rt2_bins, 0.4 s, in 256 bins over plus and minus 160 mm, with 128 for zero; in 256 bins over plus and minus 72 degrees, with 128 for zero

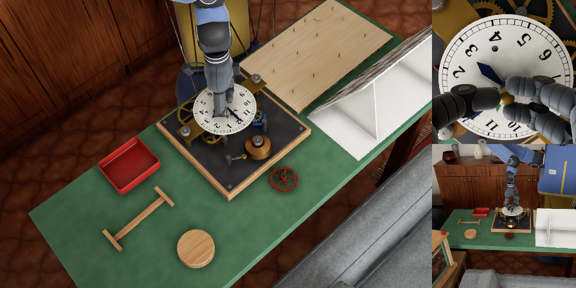R 671 -262 933, 0 0 -100, -89 46 0, 3, tips 0 -15 158, 15 11 160, -15 10 160. Camera 1396 -490 1929, -52 13 -84, 39 91 -10

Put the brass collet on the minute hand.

0 128 128 128 128 128 128 238 128 122 129 128 135 129 128 136 129
